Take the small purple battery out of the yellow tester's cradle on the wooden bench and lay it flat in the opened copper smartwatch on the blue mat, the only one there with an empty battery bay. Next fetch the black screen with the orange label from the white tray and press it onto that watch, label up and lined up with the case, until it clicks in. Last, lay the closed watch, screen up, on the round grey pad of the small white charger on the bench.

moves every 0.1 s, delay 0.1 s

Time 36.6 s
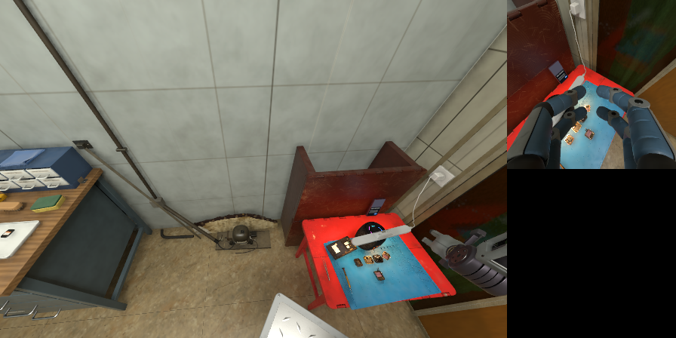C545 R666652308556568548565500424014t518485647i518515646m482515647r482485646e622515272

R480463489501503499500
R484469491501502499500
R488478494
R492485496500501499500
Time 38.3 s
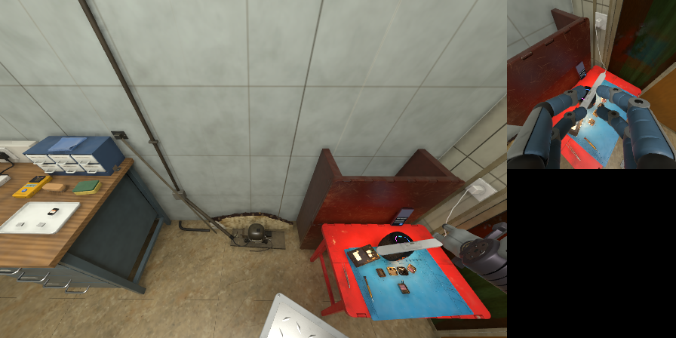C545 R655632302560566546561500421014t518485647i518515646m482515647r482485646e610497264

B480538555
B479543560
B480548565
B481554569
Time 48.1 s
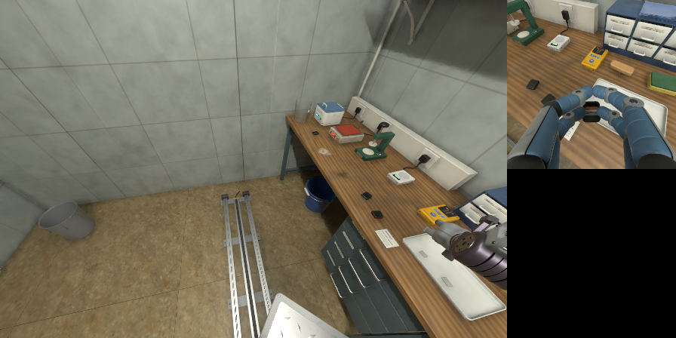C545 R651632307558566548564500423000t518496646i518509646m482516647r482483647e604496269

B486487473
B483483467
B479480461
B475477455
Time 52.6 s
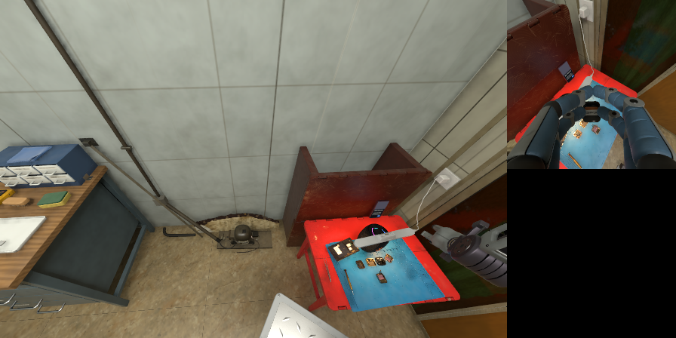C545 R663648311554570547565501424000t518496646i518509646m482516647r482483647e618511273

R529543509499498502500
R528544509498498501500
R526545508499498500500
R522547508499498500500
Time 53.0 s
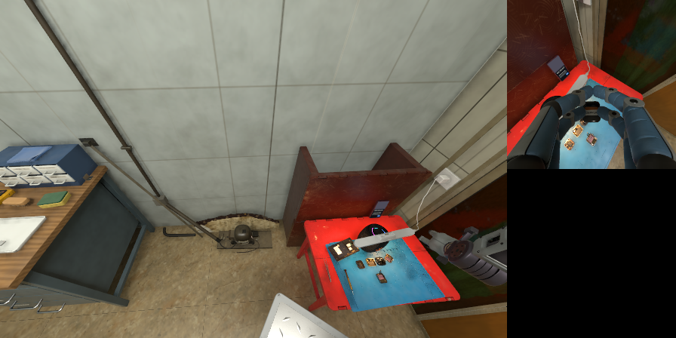C545 R675667314551572547568501426000t518496646i518509646m482516647r482483647e629528275

R519548508499498500500
R513550509
R508551508500499500500
R501552509
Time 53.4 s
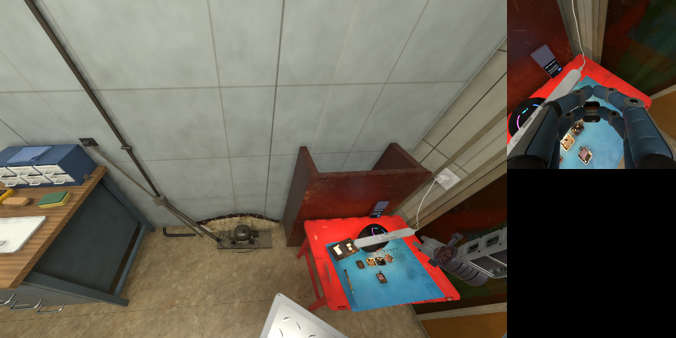C545 R683687318549573548570500428000t518496646i518509646m482516647r482483647e637548278

R497551509
R495549510
R495545510
R495538510
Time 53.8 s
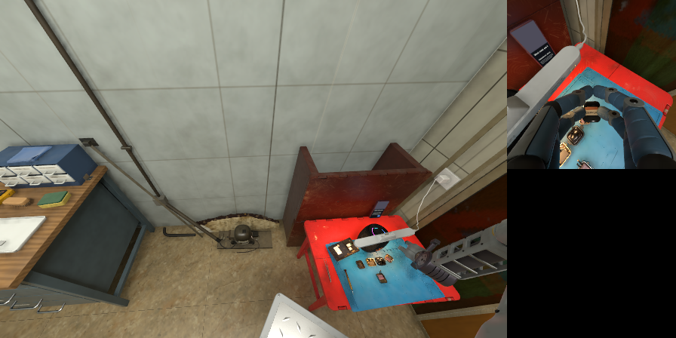C545 R683708322549573548570500429000t518496646i518509646m482516647r482483647e638569282

R495530509
R497521507
R498514505
R499506502
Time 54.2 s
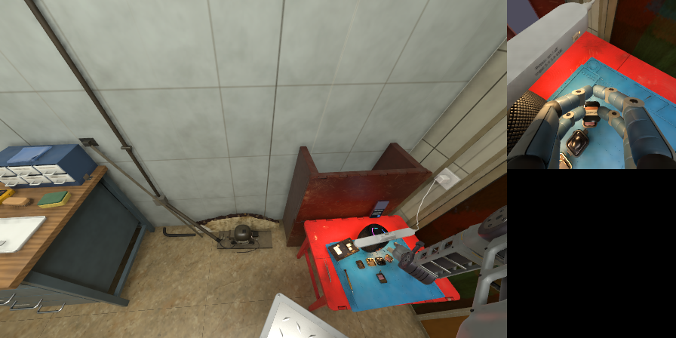C545 R681722325549573548570500429000t518496646i518509646m482516647r482483647e636583285

hold
hold
R500500500
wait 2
R497508498500500499500
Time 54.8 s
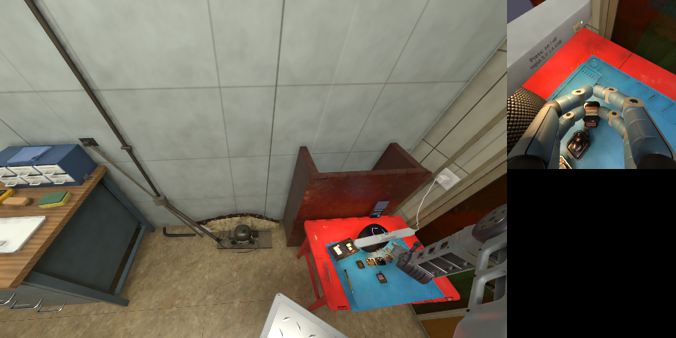C545 R681723326549573548570500429000t518496646i518509646m482516647r482483647e636584285

R494515496501500499500
R494519496t500501498
R496516497
R498512499t500502499
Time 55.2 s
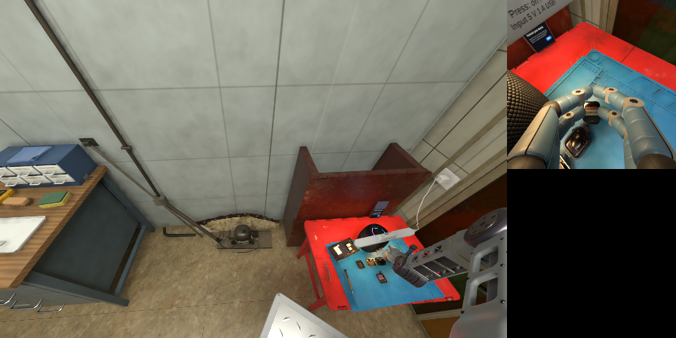C545 R679729325549572549570500429000t518496646i518509646m482516647r482483647e635590285

R499509499i500497499
hold
hold
hold
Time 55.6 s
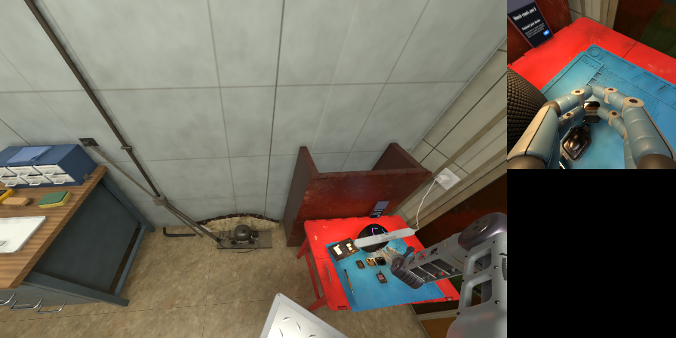C545 R679732324550572549570500429000t518496646i518509646m482516647r482483647e635593284

hold
R499501500
R499503500499500501500
R500503500
R500502500
R500502499
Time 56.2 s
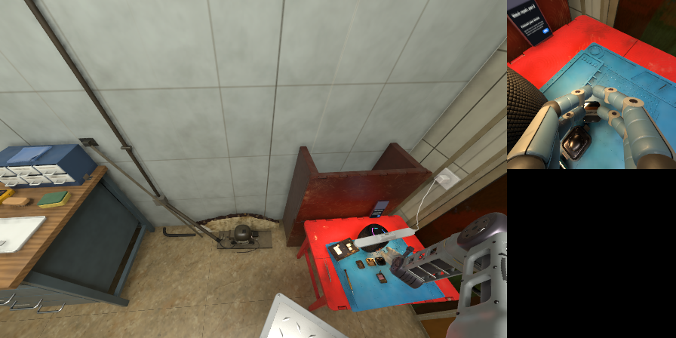C545 R679733324549573548570500429000t518496646i518509646m482516647r482483647e634594284

hold
R500501500
hold
hold
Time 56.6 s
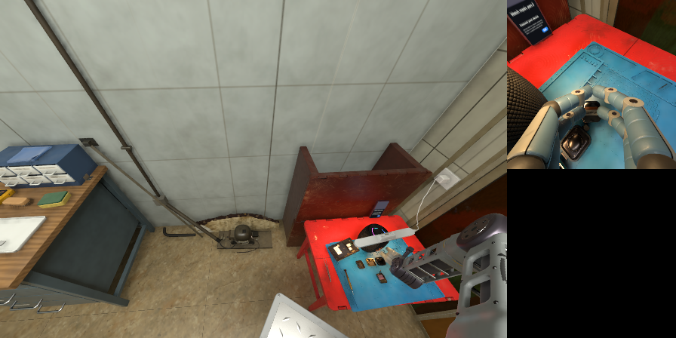C545 R678734324549573548570500429000t518496646i518509646m482516647r482483647e634594284

hold
Rt500502499
Rt500497500i500501500m500497499r500503499
R500500500t500489500i500508500m500501499r500499499
Rt500484501i500513501m500504500r500497500
Rt500486501m500505500r500496500
Rt500492500
Ri500503500m500502500
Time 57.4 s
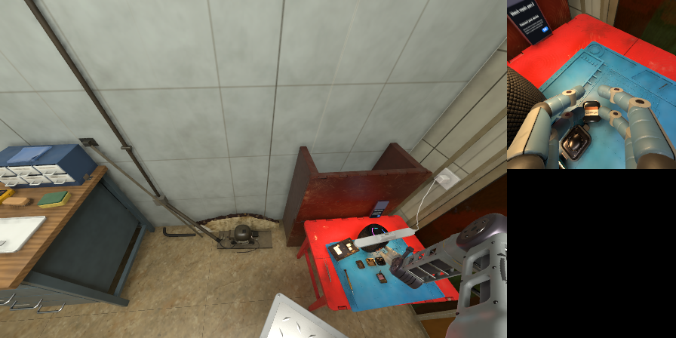C545 R678734324549573548570500429022t518481647i518519647m482519646r482481646e634594284

hold
hold
Rt500501500i500499500
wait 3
R501498500
R501496500
R500495500
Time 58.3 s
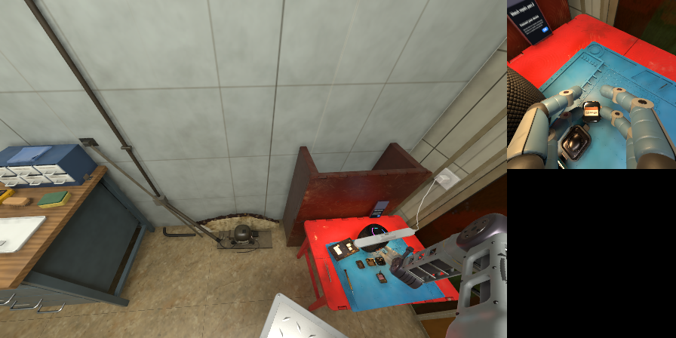C545 R679733324549573548570500429025t518479646i518521647m482520646r482479646e634594284

R499497500
R500498500
hold
hold
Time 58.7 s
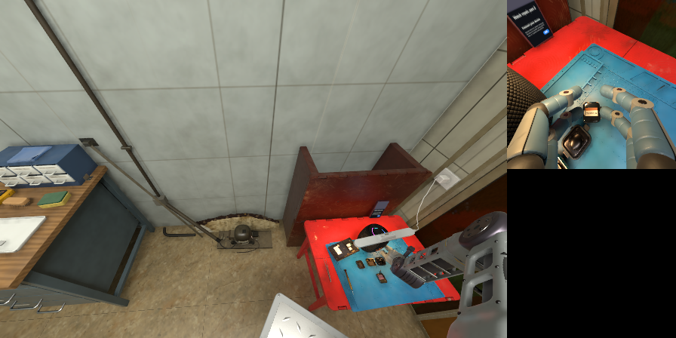C545 R679732324549573548570500429025t518479646i518521647m482520646r482479646e635593284

hold
R499500500501500498500t500503500i500496500m500497500r500503500
R499501499502500497500t500504500i500494500m500495500r500505500
R499501499503500497500t500504500
R499501499504500497500t500504500i500494499m500495500r500505500
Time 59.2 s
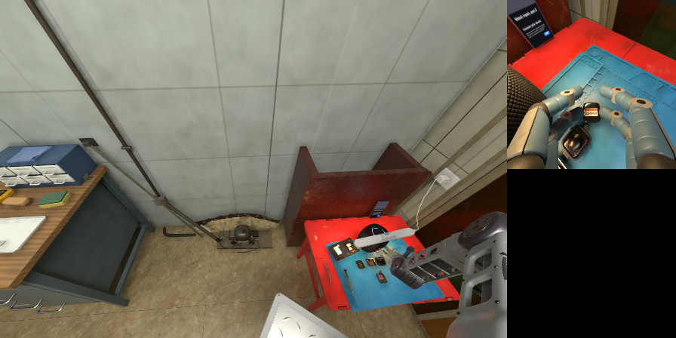C545 R678732324550571549570500429020t518482646i518518647m482518646r482481647e635593284

R499501500504500497500t500504500i500494499m500495500r500505500
R499501500503500496500t500504500i500495500m500495500r500505500
R500500500503500497500t500504500i500495500m500495500r500505500
R499501499502500498500t500504500i500496500m500495500r500505500
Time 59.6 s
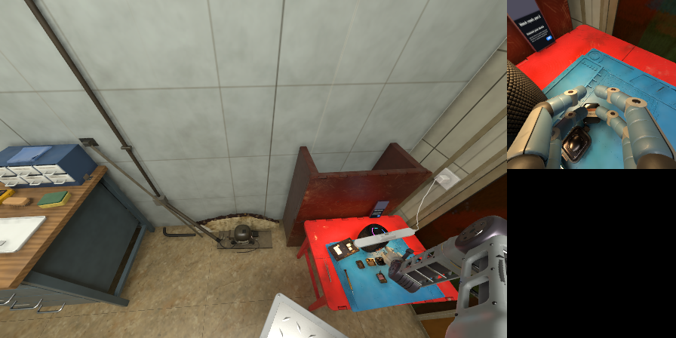C545 R678732324554566552570500429009t518486646i518511646m482513647r482487647e634596284

R500502499t500504500i500495500m500495500r500505500
R500504500t500504500i500495500m500495500r500505500
R500506501t500504500m500495500r500505500
R500507500t500504500
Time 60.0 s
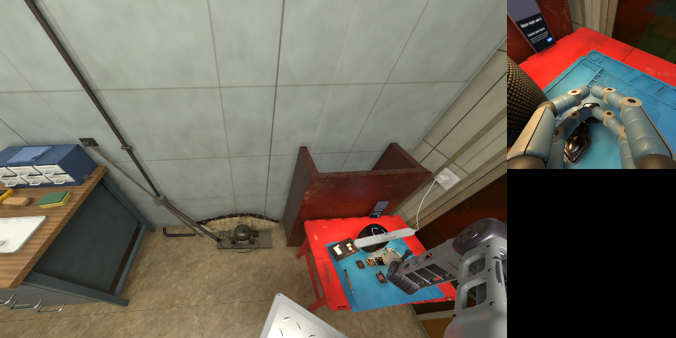C545 R678733324555564554570500429000t518491646i518506647m482507647r482492647e634598283

R499509500t500502499i500496498m500497498r500503498
R499511499t500504498i500493497m500494497r500506497
R498512499m500493498r500507498
R498513499m500494499
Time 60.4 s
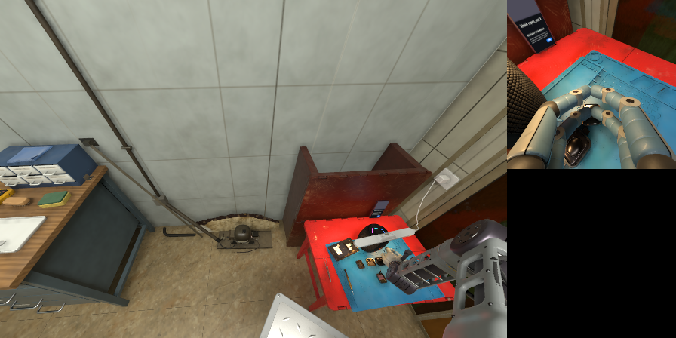C545 R679733324555563554570500429000t518493646i518505647m482506646r482493646e634599283

Rm500494499r500506499
hold
Rm500495499r500505499
hold
R498512499t500503499r500504499
R499505499500500500500t500497500i500501499m500502500r500498500
R499499499t500488500i500513500m500514501r500487501
R499497499502500498500t500482500i500521500m500522501r500479501
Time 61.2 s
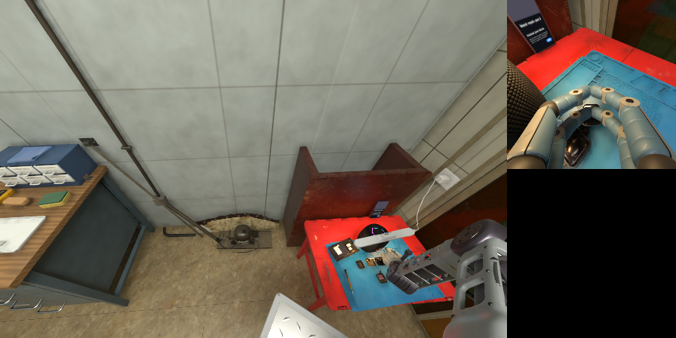C545 R679733324555564554570500428000t518492647i518505647m482506646r482494646e634599283

R500497498503500497500t500484500i500520501m500521501r500480501
R499499497504500496500i500513500m500512500
R499499497504500496500r500495500
R499501498t500498500r500499500
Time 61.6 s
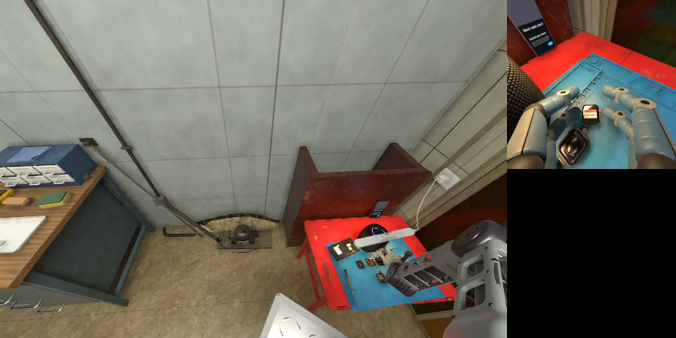C545 R679732324557560556570500428035t518475647i518525647m482527647r482474647e634600283

Rt500499500
R501502500m500499500r500501500
R500503500t500501500
R500505500
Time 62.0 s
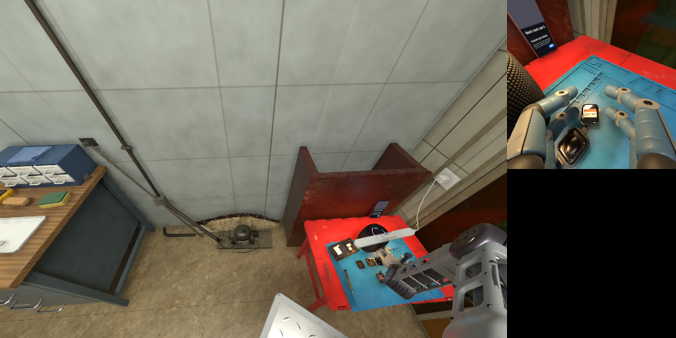C545 R678732323559557557570500428038t518473647i518527646m482527646r482473647e634602282

R500506500
R500507500
R500507500
hold
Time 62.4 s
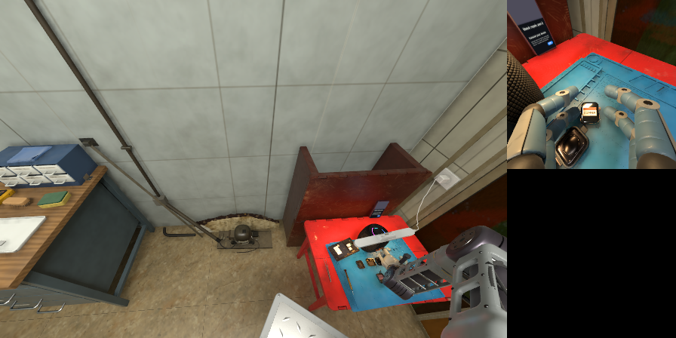C545 R678735323559557557570500428037t518474646i518527646m482527646r482473647e633604282

hold
hold
Rt500503500i500497500m500497500r500504500
R501500501t500507500i500493500m500493500r500507500
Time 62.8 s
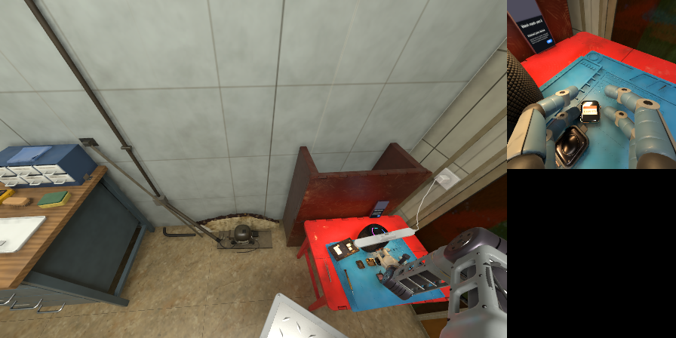C545 R678736323559557557570500428037t518474646i518527646m482527646r482473647e633605282

Rt500510500i500490500m500490500r500510500
Rt500504500m500493500r500504500
Rt500500499i500498499m500496498r500505498
Rt500502498i500495497m500491496r500510496
